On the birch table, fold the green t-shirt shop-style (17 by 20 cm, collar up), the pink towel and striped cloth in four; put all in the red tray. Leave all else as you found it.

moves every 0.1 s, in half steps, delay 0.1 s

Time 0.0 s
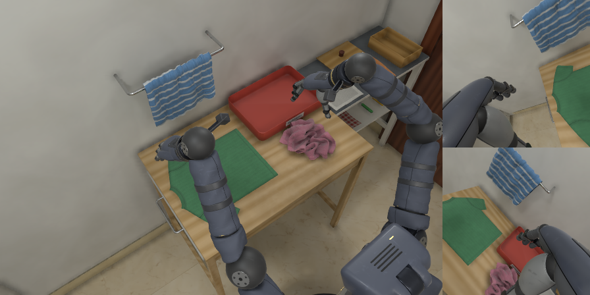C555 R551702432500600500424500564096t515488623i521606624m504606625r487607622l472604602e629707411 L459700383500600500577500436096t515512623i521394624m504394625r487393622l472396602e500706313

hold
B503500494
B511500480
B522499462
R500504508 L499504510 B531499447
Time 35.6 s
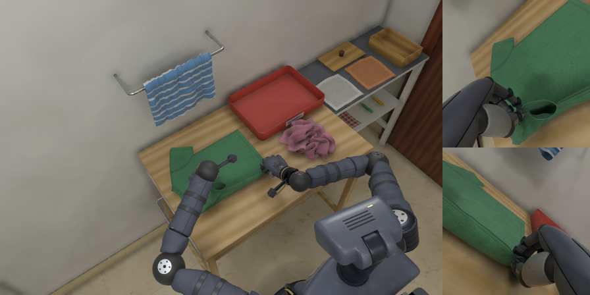C555 R520809441480594528447465578000t515549620i520558625m504556624r488552622l472554609e620786432 L465791413513597481555477420000t520450620i523439626m504451622r488450622l472448609e444754328

R497486503490500491500 L493504511496500499500
R497486505488500491500 L493504513496500499500
R496486507486500490500t505530481m500489495r500499500l500499500 L492504514497500497500
R496486509484500490500i496475488 L490508516497500497500
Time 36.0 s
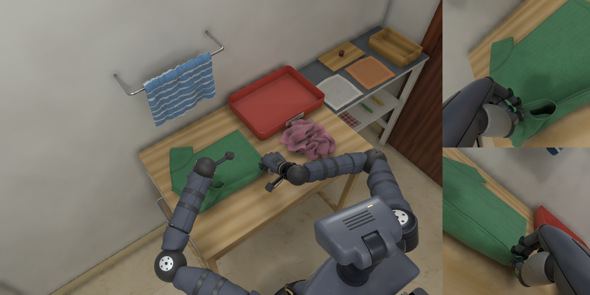C555 R520806442487597520445476580000t517548621i523558626m505555625r488551622l472553609e616783433 L463792416515596478554474420000t520450620i523439626m504451622r488450622l472448609e445754331

R493486511483500487500 L487510517495500497500
R493488513479500484500t505531480 L487510517495500497500
R492492514477500484500 L487512519495500497500
R490496516477500484500e474480506 L487514519495500497500
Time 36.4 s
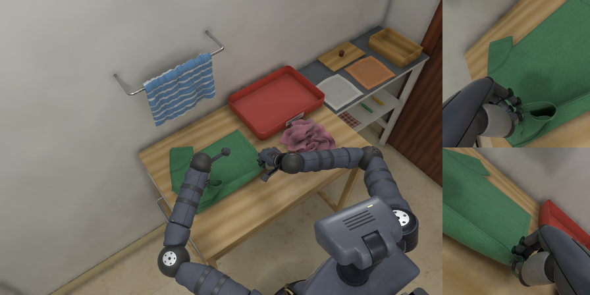C555 R519804444497600505444494583000t516549621i522558626m504555625r488551622l472553609e611780435 L461794419517595474553469421000t520450620i523439626m504451622r488450622l472448609e448755335

R489498520475500483500e468480504 L487516519493500496500
R486496523475500483500e464480503 L487516517493500494500
R486498523475500483500e458480501 L487518517495500495500
R486500521477500484500 L488518515495500497500
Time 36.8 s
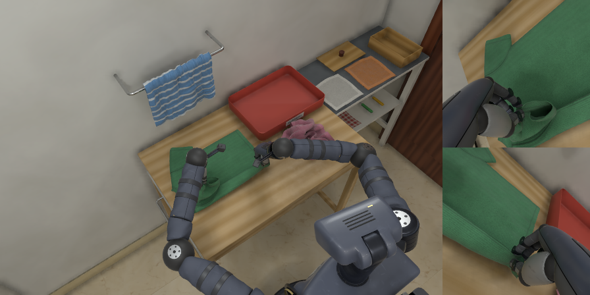C555 R516804448509599487444516582000t516549621i522558626m504555625r488551622l472553609e603775436 L458798423521593470552463423000t520450620i523439626m504451622r488450622l472448609e451756339

R486500521479500484500 L490518514495500497500
R489504520479500486500 L493518513495500497500
R489506518481500487500 L493520513495500497500
R490510514485500488500 L493518511
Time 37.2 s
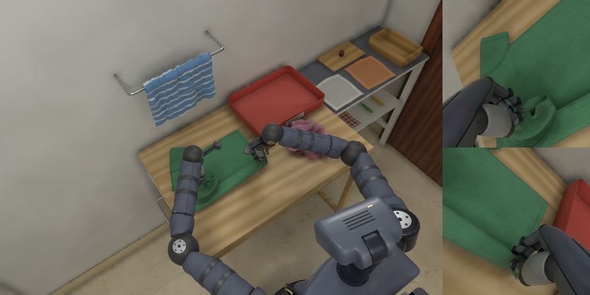C555 R514804451519594471447535577000t516549621i522558626m504555625r488551622l472553609e595773435 L456802426523591466551459425000t520450620i523439626m504452622r488450622l472448609e454757344

R491510512486500490500 L494516509496500499500
R493510513488500491500 L495514505496500499500
R495510511489500493500 L497512505497500497500
R496510509491500494500 L497512505
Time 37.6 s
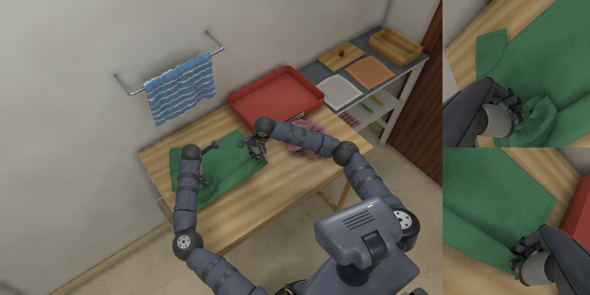C555 R513806453525589463450545574000t516549620i522558626m504555625r488551622l472553609e589771434 L455805427524590464550456426000t520450620i523439626m504452622r488450622l472448609e456759347

R494508507491500494500 L499510504498500499500
R497504503 L498504501498500499500
hold
L500498500
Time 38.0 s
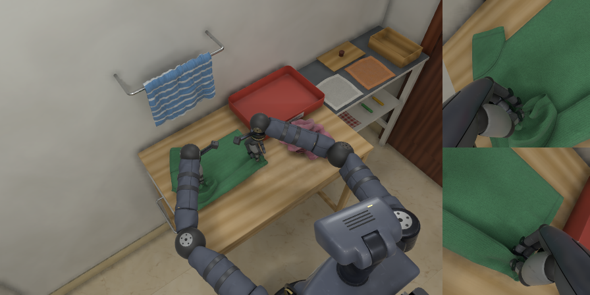C555 R512808454528587459451550571000t516549620i522558626m504555625r488551622l472553609e586771433 L455806428525589462550455426000t520450620i523439626m504452622r488450622l472448609e457759348

hold
hold
L500500500
hold
L499502504
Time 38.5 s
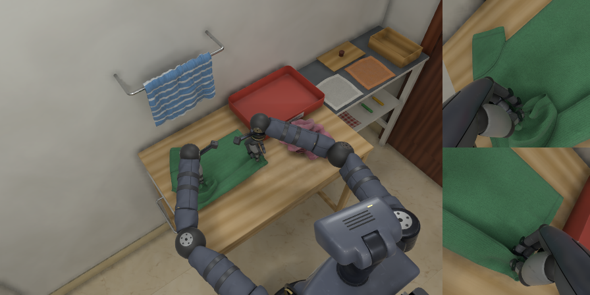C555 R512808454528587459451550572000t516549620i522558626m504555625r488551622l472553609e586771433 L455806428525589463550455426000t520450620i523439626m504452622r488450622l472448609e457759348

R500502500 L496504507
R500504500502500501500 L494506509
R502504499503500503500 L492504508
R502502499503500503500 L494504509
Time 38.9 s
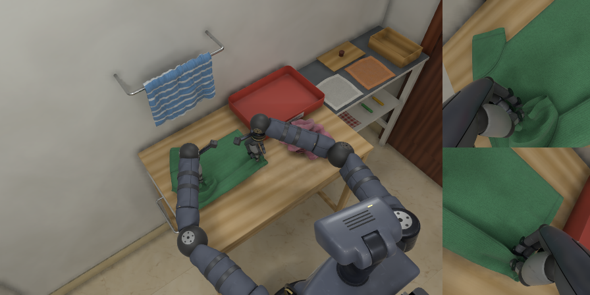C555 R512808454527588460451548572000t516549620i522558626m504555625r488551622l472553609e587771433 L453807430525589462550455426000t520450620i523439626m504452622r488450622l472448609e459759350

R501502498503500503500 L496502509
R501502498503500503500 L496502509
R501500498505500503500 L494500507
R500498500507500504500t504525485i498477490m501491496l500501500 L496498507t500476485i496525490m500502499r500499500l500499500
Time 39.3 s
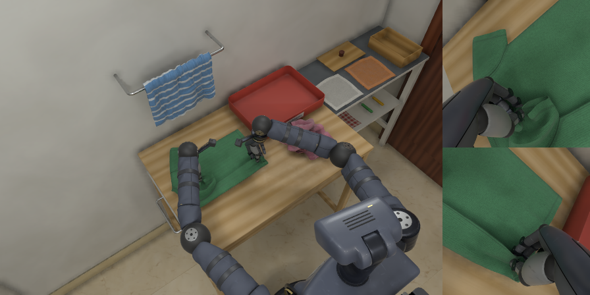C555 R512809454525589463450545574000t516549620i522558626m504555625r488551622l472553609e588772433 L452808431525589462550455426000t520450620i523439626m504452622r488450622l472448609e461759352

R500498500507500506500t501509496i498487495m500496498r500503500l500504500 L498498506501500502500t498492496i497516495m500497501r500496500l500496500
R499498502509500506500t500490503i500498499m500503500r500508500l500507500 L499498504505500503500t496511503i497504498m500491503r500491500l500493500
R499496504511500507500t500487504m500502501r500506500 L497498503505500503500t495513504i497504499m500492504r500494500
R497496503511500507500t500480504i500504499m501508501r500509500l500508500 L497498503505500503500t496520504i498498498m500487503r500491500l500494500
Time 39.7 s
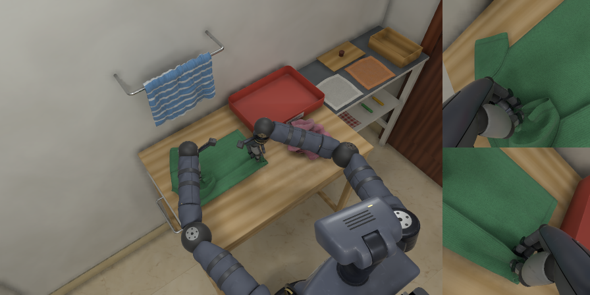C555 R512808455521593470448537577003t515540624i521557625m504557625r488557622l472559609e591773434 L452807433524591465551458425002t516460624i521442626m504444625r488442622l472441609e461759352

R497498503512500509500t500488503i500502500m500502501r500502500l500503500 L499498504507500504500t497513502i499500499m500495501r500498500l500497500
R497498503512500509500t500491500i500507500m500507500r500507500l501507500 L499498504507500506500t499510500i500493500m500493500r500493500l500492500e488496489
R498498501511500507500t500500499i500501500m500501499r500502500l501502500 L497498503507500506500t500501500i500498501m500499500r500498500l500496500
R499498502511500507500t500497499i500505500m500505499r500506500l500506500 L498498506509500504500t501502500i500494501m500495500r500494500l500494500
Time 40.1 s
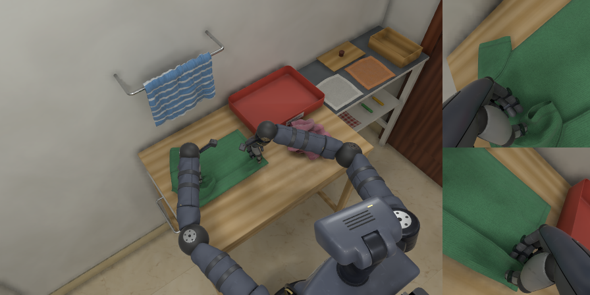C555 R511808456516596477446528579018t515530624i521563625m504563625r488563622l473565610e594774434 L451807434520593469552463423019t514471624i521437625m504437625r488437622l472435609e459758350

R497498503511500507500t500499500i500502500m500501500r500502500l500502500 L498500506509500504500t501500500i500498500m500499500r500498500l500498500
R497498503511500507500t500496500i500504500m500504500r500504500l500504500 L496498507509500506500t500503500i500496500m500496500r500496500l500496500
R499498504511500507500t500498500i500502500l500502500 L495498511511500507500t500501500i500499500m500499500r500499500l500499500
R499498502510500509500t500497500i500503500m500504500r500503500l500503500 L495498513513500507500t500503500i500497500m500497500r500497500l500497500
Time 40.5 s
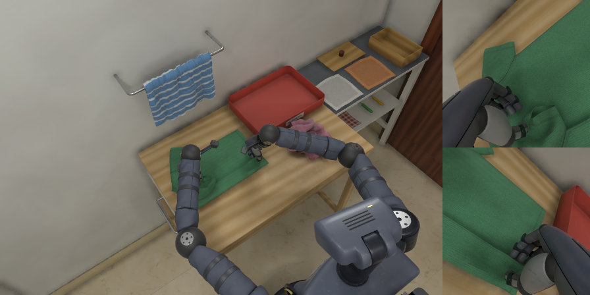C555 R510808457511598485445519581024t515527624i521566625m504566625r488567622l473569610e597775435 L450807436516596476553471421024t515473624i521434626m504434626r488433622l472432609e457759348

R498498501509500506500m500502500 L494498515512498509500t500501500i500499500m500499500r500499500l500499500
R498498501509500506500t500498500i500503500m500502500r500502500l500502500e510496503 L492498516512498509500t500503500i500497500m500497500r500497500l500497500
R497498503511500507500t500498500r500502500l500502500 L492498516514500510500t500501500i500499500m500499500r500499500l500499500
R499498504511500507500m500502500 L491498518516502510500t500503500i500498500m500498500r500498500l500497500
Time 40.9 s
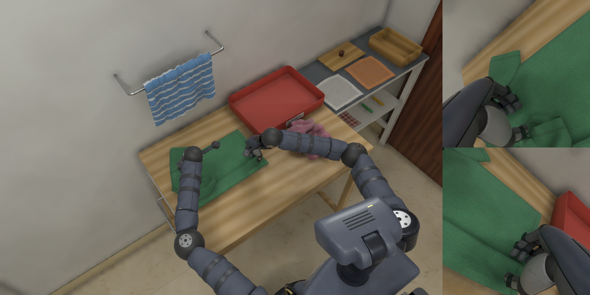C555 R510807458506600492444510582029t515525624i521569625m504569625r488569622l472571610e600775435 L449807440510598485556482419028t515475624i521432626m504431626r488431622l472429609e456760346

R498498501509500506500t500498500i500501500r500502500l500502500 L491498518516500510500t500501500l500499500
R497498503509500506500 L491500520518500511500t500502500i500498500m500498500l500498500
R499498504509500506500 L490500522517500513500r500499500
R499500502507500506500 L494500515512500509500
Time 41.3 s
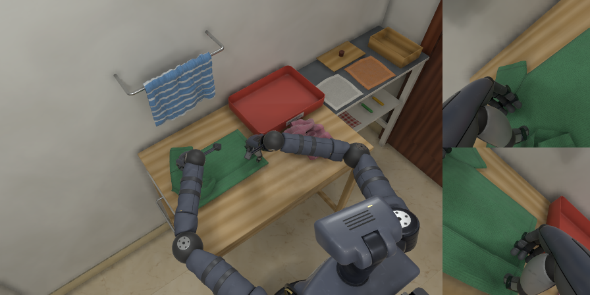C555 R509807459501600498444502583032t515523624i521570625m504570625r488571622l472573610e602777435 L446807445502600497556497417032t515476624i521430626m504430626r488430622l472427609e455761345

hold
R500500500 L500500500
hold
hold
R501492502 L499494502
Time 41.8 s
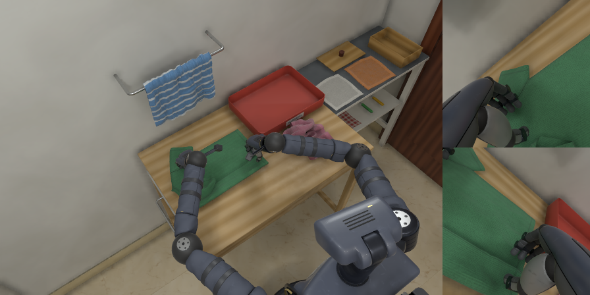C555 R509807459500600500444500583032t515523624i521570625m504570625r488571622l472573610e602777435 L446807446500600500556500417032t515477624i521429626m504429626r488429622l472427609e455761344

R503482505 L499486502
R502472509 L497478503
R501466511 L495474505
R502464517 L492472508
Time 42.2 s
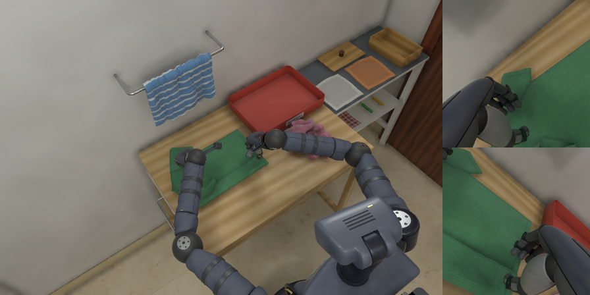C555 R509802461500600500444500583032t515523624i521570625m504570625r488571622l472573610e602774436 L445803446500600500556500417032t515477624i521429626m504429626r488429622l472427609e455760345

R502464523t500498500i500502500m500502500r500502500l500502500 L490474514
R500466533 L487478519
R496472538i500502500 L486486521
R494480540t500497500i500503500m500503500r500503500l500503500 L484492523
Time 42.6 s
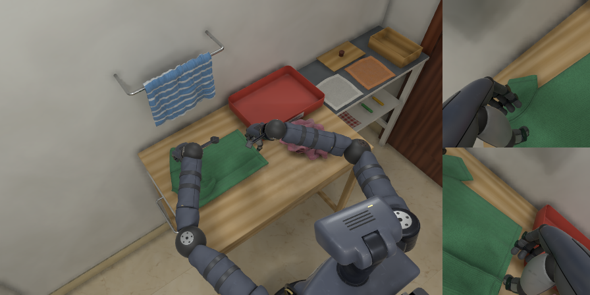C555 R509794468500600500444500583036t514522624i521572625m504572625r488573622l472575610e600771436 L442798451500600500556499417032t515477624i521429626m504429626r488429622l472427609e459757349

R492484539i500502500m500502500r500501500l500502500 L484496523
R491490535t501496500i500504500m500504500r500503500l500504500 L487496519
R492494529 L490498516
R497498518 L493498511
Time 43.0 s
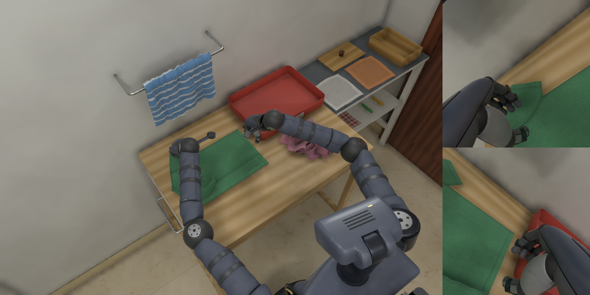C555 R508793475500600500444500583043t515518624i521576625m504576625r488576622l472579610e597768436 L440798454500600500556499417032t515477624i521429626m504429626r488429622l472427609e464756355

R498498506t500499500
hold
hold
hold
